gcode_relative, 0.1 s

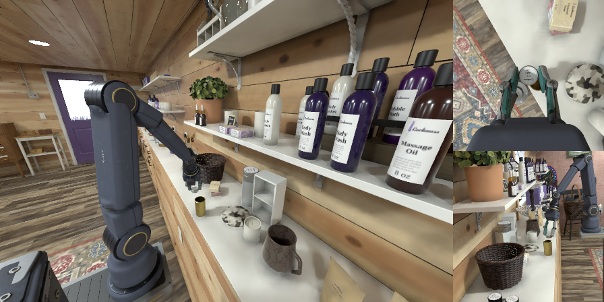R 377 243 144, 22 43 -87, 89 -46 0, 37. Camera 160 -381 540, 51 80 -32, 84 -54 0

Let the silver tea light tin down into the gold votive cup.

G91 G1 X-1.2 Y-16.7 Z-7.6 A0.0 B0.0 C0.0 S30.9
